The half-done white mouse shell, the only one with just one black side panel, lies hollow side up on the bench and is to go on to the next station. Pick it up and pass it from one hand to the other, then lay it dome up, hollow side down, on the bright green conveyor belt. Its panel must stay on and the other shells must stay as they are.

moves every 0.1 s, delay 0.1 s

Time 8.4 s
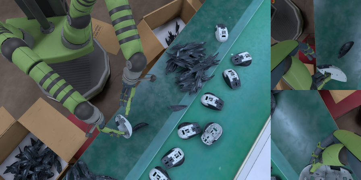C572 R483755277587543476457590506002t515533646i523550644m506550644e376691354 L487729300477551417523420444118t515527641i523390644m506390644e469646414

R479497482516508493500t503516498i498490495 L485518470506491516500
R482497486513506494500i499491496 L487515475505492512500
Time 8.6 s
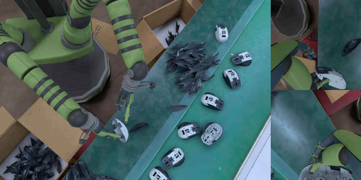C572 R479754274588542476461591517002t515533646i523550644m506550644e373692350 L484733295477553418534425443118t515527641i523390644m506390644e471649408

R486498490510504495500t503515499 L490511481504494509500
R490498492506503496500t503515499 L493507488502496506500
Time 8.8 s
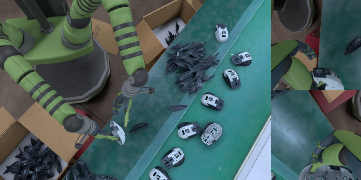C572 R477754272588541476465591524002t515533646i524550644m506550644e371693348 L483735291477554419540429442118t515527641i523390644m506390644e473650404

R495498497503501498500 L496503494
R497499499
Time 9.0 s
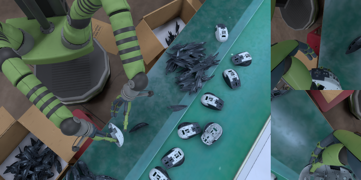C572 R476754271588540476466590526002t515533646i524550644m506550644e370693347 L482736290477554419543431442118t515527641i523390644m506390644e473651403

hold
hold
hold
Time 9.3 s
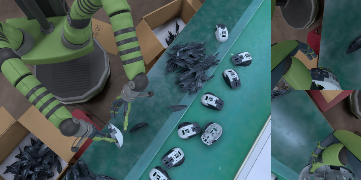C572 R476754271588540476466590527002t515533646i524550644m506550644e370693346 L482736290477553419543431442118t515527641i523390644m506390644e474651402

L496506497496499499500t500498501i500503500m500503500
L492513492491499498500t500493502i500508500m500508500
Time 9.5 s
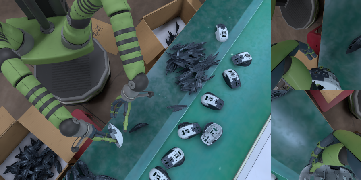C572 R476754271588540476466590527002t515533646i524550644m506550644e370693346 L482736290477553419543431442118t515527641i523390644m506390644e474651402

L489520486488498498500t500489502i500512500m500512500
L487522482487498497500t500490502i500512500m500512500
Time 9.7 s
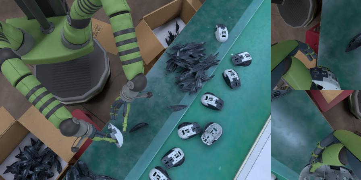C572 R476754271588540476466590526002t515533646i524550644m506550644e370693346 L480739287478548415543426448107t515520643i523398644m506398644e474652402

L489520478490499498500t500492502i500512500m500512500
L490517477t500490500i500512500m500512500
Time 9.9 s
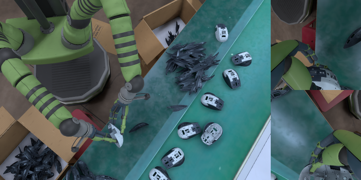C572 R476754271588540476466590526002t515533646i524550644m506550644e370693346 L479742284479543412543423452096t515516644i523404644m506404644e474652402

L493511479i500512500m500512500
L495508484t500495499i500512500m500512500
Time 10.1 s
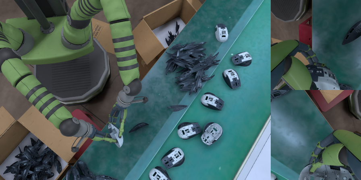C572 R476754271588540476466590526002t515533646i524550644m506550644e370693346 L478745280480541411542422455082t515510645i523413644m506412644e475654399

L497503490t500495498i500512500m500512500
L498501496t500491500i500511500m500511500
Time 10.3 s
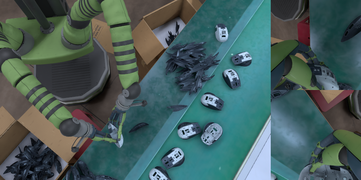C572 R476754271588540476466590526002t515533646i524550644m506550644e370693346 L477746278480540411542422455074t515509644i523421644m506419644e476655396

Rt503516498i497489495 Lt500499501i500499500m500500499
Rt503518498i497488494m499492496 Lt500493503i499500499m500501499
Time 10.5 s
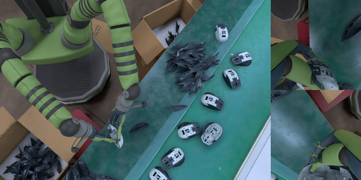C572 R475754270588540476466590526002t516533646i524551644m506550644e370694346 L477746277480541411542422455073t515510643i523424644m506420645e476655395

Rt503521498i497487494 Lt501487504i499505498m500504498
Ri497486493m500491495 Lt501484504i499509498m500506498
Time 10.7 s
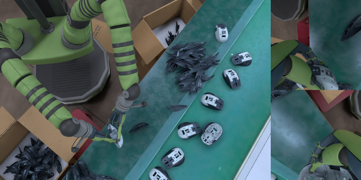C572 R475754271588540476466590526001t516534646i524551644m505550644e370694346 L477746277480541411542422455071t515507645i523424643m506419644e476655395

Lm500507498
Rt503521497 Li499509498m500508498
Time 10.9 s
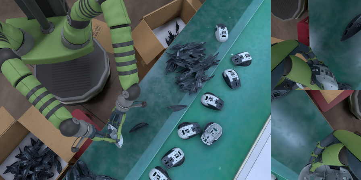C572 R475754271588540476466590526001t516534646i524551644m506550644e370694346 L477746277480541411542422455069t515506645i523424643m506419644e476655395

hold
hold
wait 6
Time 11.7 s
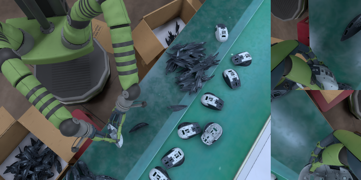C572 R476754271588540476466590526001t516534646i524551644m507550644e370694346 L477746277480541411542421455068t515505645i523425643m506420644e476655395

Lm500507499
hold
hold
Li500508499
hold
Lt501488502
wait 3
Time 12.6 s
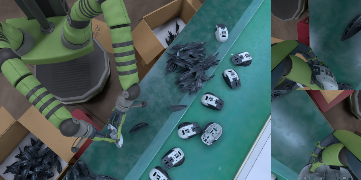C572 R476754271588540476466590526001t516534646i524551644m507550644e370694346 L477746277480541411542422455069t515506645i523425644m506420644e476655395

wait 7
Rt502514499i497490496m499494497
R500498501t500503500i499498499m500499499
Rt500499500i500501500m500501500
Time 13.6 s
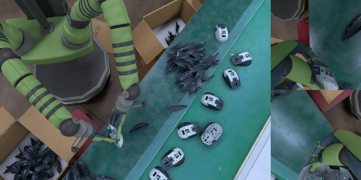C572 R476754271588540476466590526002t516534646i524552645m506551644e370694346 L477746277480541411542422455069t515506645i523425644m506420644e476655395

Rt500498500i500501500m500501500
R498498502t500498500i500501499m500501499
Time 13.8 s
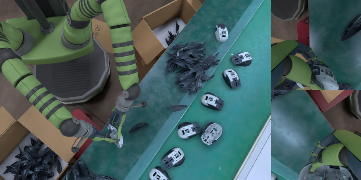C572 R476754271588540476466590526005t516533646i524554645m507552645e370694346 L477746277480541411542421455069t515506645i523424644m506420644e476655395

R496498502t500497500i500501499m500502499 Lt502488503i499508498
R489494504t500493500i500505499m500506499
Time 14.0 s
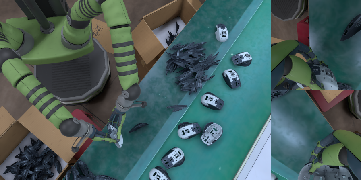C572 R476754271588540476466590526008t516531646i525555644m507554644e370693346 L477746277480540411542422455069t515506645i523424644m506419644e476655395

R480491506t499488500i499510499m500512499 L500499500t501488503m500508498
R469485509m499511499 L503499499500500497500
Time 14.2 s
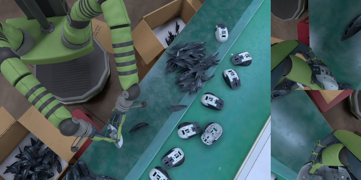C572 R474753272589540476467590526019t516526646i524560644m507560644e368690347 L477746277480541411542422455069t516505645i523424644m506419644e476656395

R460483513t499493500i499504500m499505500 L508499498500501495500
R452482518i499500500m500499500 L516498495501503491500t499489502
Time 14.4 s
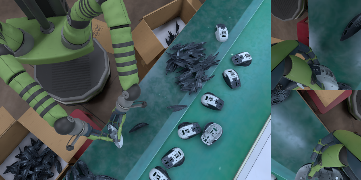C572 R468750273589539476467591526029t515521647i524564643m506566643e363683348 L478746277480541411540421454068t516505646i523424644m506419644e476656395

R447484524 L523498493501505488500
R450487526i500499500m500498500 L531499490502507483500
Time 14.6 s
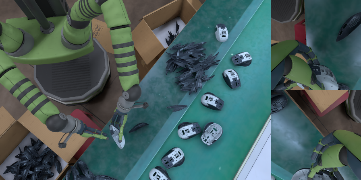C572 R460748276589539475467591526029t515520647i523564644m506564643e357674351 L481746275480543412535419453069t515506645i523424644m506419644e476656393

R456490525t500499500 L537499488503508480500
R466493521 L541499486503508478500
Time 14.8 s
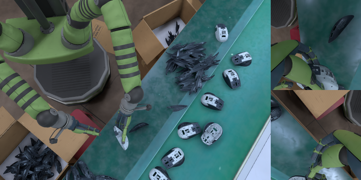C572 R452746281589539475467591526029t515520647i523563644m506563643e350667353 L487747274481546413524416451069t515506645i523424643m506419644e475657391

R475495515 L544499485503508477500
R485496510 L543499485503509476500
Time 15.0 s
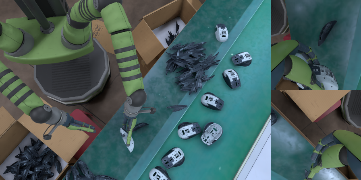C572 R448745283589539476467591526029t515519647i523563644m506563643e346663355 L494747271483549415511415448069t515506645i523424643m506419644e475659388

L543499485503509476500
L543499485503509476500
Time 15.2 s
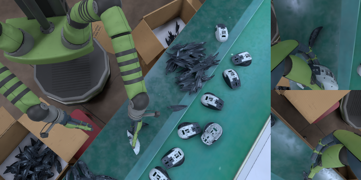C572 R446745285589540476467591526029t515519647i523563644m506563643e345662356 L501747269485553417497415447069t515506645i523424643m506419644e474660384

L543499486503509476500
L543499486503509476500
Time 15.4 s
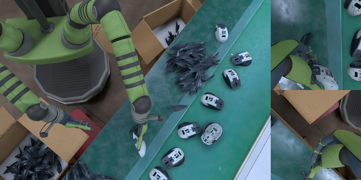C572 R446745285588540476467590526029t515519647i523563644m506563643e345662356 L507747267487555418487417446069t515506645i523424643m506419644e474661382

L542499486503509476500
L542499486503509476500i499508499
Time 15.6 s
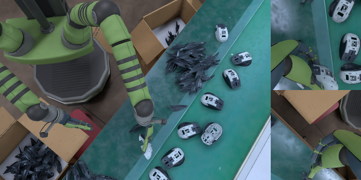C572 R446745285588540476466590526029t515519647i523563644m506563643e345662356 L514748265490558419473420446069t515506645i523424643m506419644e474663379

L542499486503508476500
L542499485503508476500
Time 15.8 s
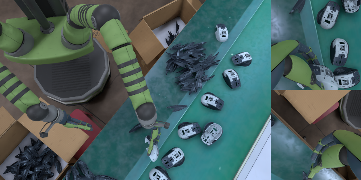C572 R446745285588540476466590526029t515519647i523563644m506563643e345662356 L521748262494561421460426446069t515506645i523424644m506419644e473665376

L542499485503509477500t500489502
L542500485503509477500
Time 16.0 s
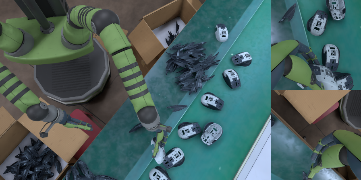C572 R446745285588540476466590526029t515519647i523563644m506563643e345662356 L528748260498563422448433447069t515506645i523424644m506419644e472668372

L542500486503509476500
L542500486503509476500
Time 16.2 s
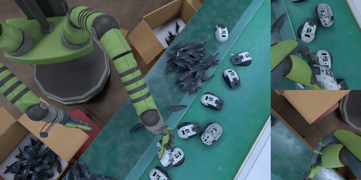C572 R446745285588540476466590526029t515519647i523563644m506563643e345662356 L537749257503565424435443449069t515506645i523424644m506419644e472672367

L542499486503509476500
L542500486503509476500
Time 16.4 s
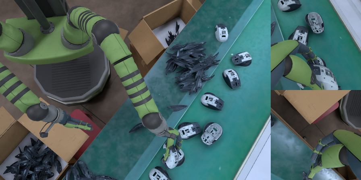C572 R446745285588540476466590526029t515519647i523563644m506563643e345662356 L544749254507565425426453452069t515506645i523424644m506419644e472675364

L542501486502509476500
L542504486502509476500
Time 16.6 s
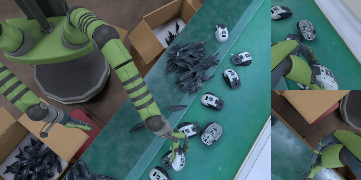C572 R446745285588540476466590526029t515519647i523563644m506563643e345662356 L552749252512566425418465456069t515506645i523424644m506419644e472679360

L543507486502509476500
L543514487503509476500
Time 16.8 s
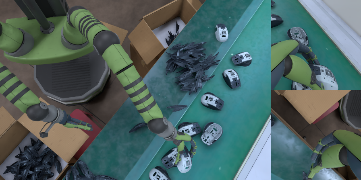C572 R446745285588540476466590526029t515519647i523563644m506563643e345662356 L559750249517565426412476460069t515506645i523424644m506419644e472684357

L542520487503509477500
L537523488502508479500
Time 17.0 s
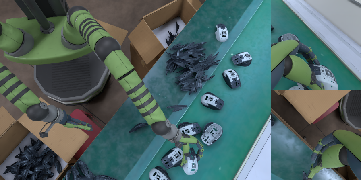C572 R446745285588540476466590526029t515519647i523563644m506563643e345662356 L564752248520564426408486463069t515506645i523424644m506419644e473687355

L532523490501507482500
L524518492501505486500
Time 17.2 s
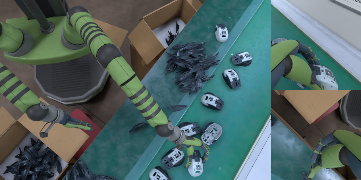C572 R446745285588540476466590526029t515519647i523563644m506563643e345662356 L571756246524563426405497467069t515506645i523424644m506419644e474695351

L517513495501504490500
L510507497500502494500
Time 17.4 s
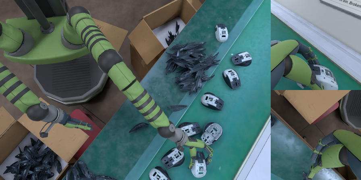C572 R446745285588540476466590526029t515519647i523563644m506563643e345662356 L575759244526561425405505471069t515506645i523424644m506419644e474701348

hold
hold
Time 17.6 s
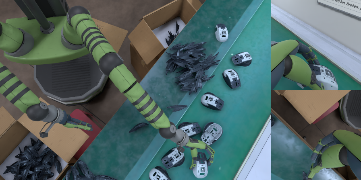C572 R446745285588540476466590526029t515519647i523563644m506563643e345662356 L577761243527561425404508472069t515506645i523424644m506419644e475706347

hold
hold
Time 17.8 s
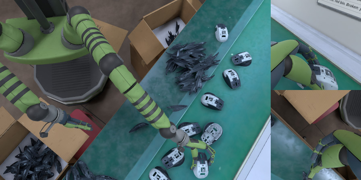C572 R446745285588540476466590526029t515519647i523563644m506563643e345662356 L577761243527560425404508472069t515506645i523424644m506419644e474706347

hold
L498517506497494498500e487513489
L497533510494489497500
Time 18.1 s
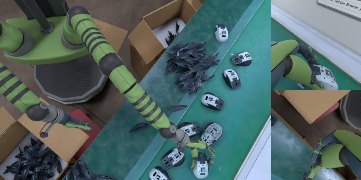C572 R446745285588540476466590526029t515519647i523563644m506563643e345662356 L577761244528560425405508471069t515506645i523424644m506419644e474706347

L496538510494489497500
L497527506
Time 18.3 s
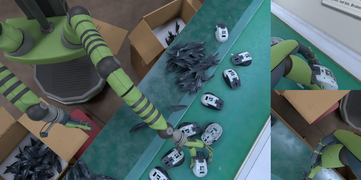C572 R446745285588540476466590527029t515519647i523563644m506563643e345662356 L577769245535557425407509464069t515506645i523424644m506419644e469712342

L499514504
R499499501 L499508502e494514495
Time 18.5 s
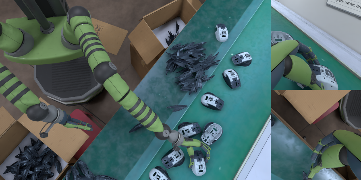C572 R446745285588540476466590527029t515519647i523563644m506563643e345662356 L577771246537555425408509462069t515506645i523424644m506419644e467713341

Lt501489503e497510496
hold
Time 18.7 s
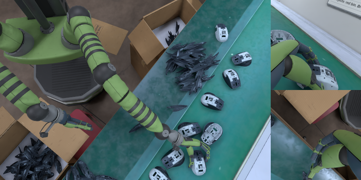C572 R446745285588540476466590526029t515519647i523563644m506563643e345662356 L577772246537555425408509461069t515506645i523424644m506419644e466715340

hold
hold
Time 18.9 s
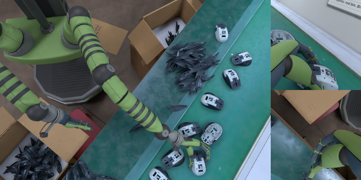C572 R446745285588540476466590526029t515519647i523563644m506563643e345662356 L577772246537555425408509461068t515505646i523424644m506419644e465716339

Lt500490502
Lt500493501i499505499m500505499
L499501501t500498500i500501500m500501500
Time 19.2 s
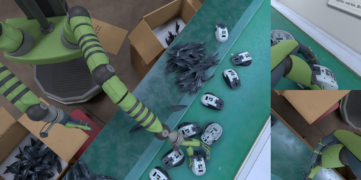C572 R446745285588540476466590526029t515519647i523563644m506563643e345662356 L577772246537555425408509461069t515506645i523424644m506419644e465716339

Lt500501502i500499500m500499500
L499500501t500499501i500499500m500499500
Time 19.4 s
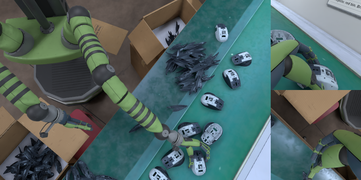C572 R446745284588540476466590526029t515519647i523563644m506563643e345662356 L577772246537555425408509461071t516507646i524423644m507418644e465716339

Lt500498500i500498500m500498500
L499499501t499502498i500497500m500497500e499504499
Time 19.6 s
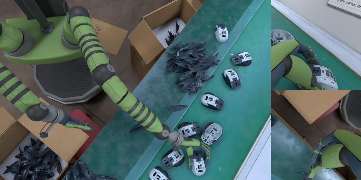C572 R446745284588540476466590526029t515519647i523563644m506563643e345662356 L577772246537555425408509461071t517506646i524423644m507418644e465716339

L499496502t499501499i500497500m500496500e497503498
L497492505t499506498
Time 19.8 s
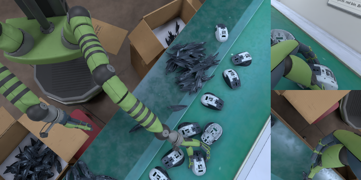C572 R446745284588540476466590526029t515519647i523563644m506563643e345662356 L577772246537555425408509461074t516507645i524421644m507416644e465716339

L495485509t499506496
L492477513t499505499i500498500m500498500
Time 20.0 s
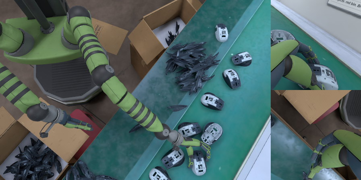C572 R446745284588540476466590526029t515519647i523563644m506563643e345662356 L577771247537555425408509461080t515512643i524420644m507414644e463715339

L490470518i500492500m500494500e476475497
L487464524t500499501i499489500e470470497
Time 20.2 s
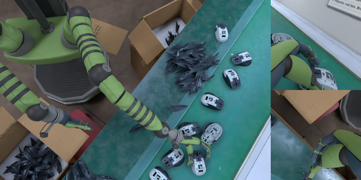C572 R446745285588540476466590526029t515519647i523563644m506563643e345662356 L576768248537555425408509461083t515513643i524418644m507413644e462713339

L485460529t500500503m499497500
L483457532t500498500i500497500
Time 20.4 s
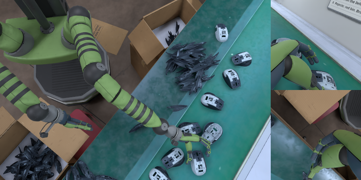C572 R446745284588540476466590526029t515519647i523563644m506563643e345662356 L574761253537555425408509461089t515512645i523409644m506408644e454706338

L483459533t500498498
L484464530t500497498
